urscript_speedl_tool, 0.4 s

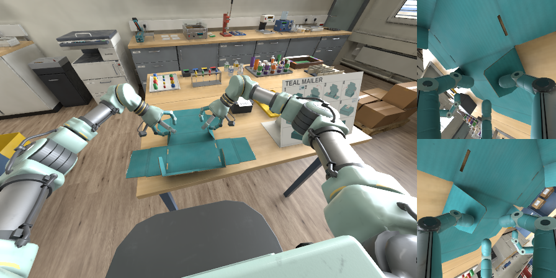R -20 438 509, -61 79 -10, -78 -61 -13, 46, tips 0 -31 133, 26 15 132, -27 15 132. L -165 441 483, 61 79 10, -78 62 -13, 46, tips 0 31 133, 26 -16 133, -27 -16 133. Base. Head -11 46. Camera 511, 0 72 69, 100 0 0

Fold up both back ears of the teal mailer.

speedl(in_tool([-0.001, 0.033, 0.081, 0.00, 0.00, 0.00]), a=5) # right
rq_move(172) # right
set_thumb([0.000, 0.000, 0.004]) # right
set_index([0.000, 0.000, 0.000]) # right
set_middle([0.000, 0.000, 0.000]) # right
speedl(in_tool([-0.001, -0.010, 0.060, 0.00, 0.00, 0.00]), a=5) # left
rq_move(172) # left
set_thumb([0.000, -0.002, 0.004]) # left
set_index([0.000, 0.000, 0.000]) # left
set_middle([0.000, 0.000, 0.000]) # left
set_base([0.000, 0.000, 0.000])
set_head([0.00, 0.00])
